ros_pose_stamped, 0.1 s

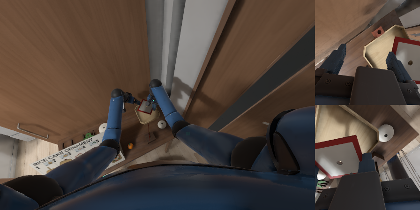R 540 -59 187, -17 8 -98, -47 -88 1, 0. L 627 98 183, 32 -28 -91, -46 -88 11, 94. Base. Camera 98 -11 956, 52 -8 -85, -16 -99 0
right_pose: {position: {x: 0.5403, y: -0.0588, z: 0.1875}, orientation: {x: -0.966, y: 0.242, z: 0.093, w: 0.016}}
right_gripper: {position: 0.0000}
left_pose: {position: {x: 0.6269, y: 0.0981, z: 0.1833}, orientation: {x: 0.951, y: -0.223, z: 0.189, w: 0.101}}
left_gripper: {position: 0.0937}
base: {forward: 0.0000, left: 0.0000, turn_left: 0.000}

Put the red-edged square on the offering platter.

right_pose: {position: {x: 0.5407, y: -0.0583, z: 0.1854}, orientation: {x: -0.966, y: 0.242, z: 0.093, w: 0.017}}
right_gripper: {position: 0.0002}
left_pose: {position: {x: 0.6267, y: 0.0978, z: 0.1815}, orientation: {x: 0.951, y: -0.223, z: 0.189, w: 0.102}}
left_gripper: {position: 0.0940}
base: {forward: 0.0000, left: -0.0001, turn_left: -0.001}
